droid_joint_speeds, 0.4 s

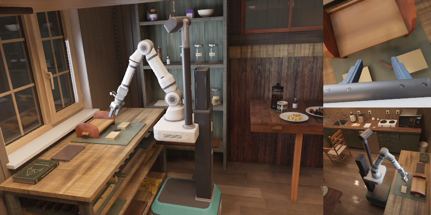R joints -5 21 131 -103 4 120, 549 27 152, 48 -2 -88, -21 -97 -9, 65. Torso joints 487. Base. Camera -472 1819 839, 31 -90 -31, -95 -31 -7

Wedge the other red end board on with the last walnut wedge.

[-0.24, 0.27, -0.05, 0.42, 0.49, 0.40, 0.41, 0.000, 0.000, 0.000, 0.000]
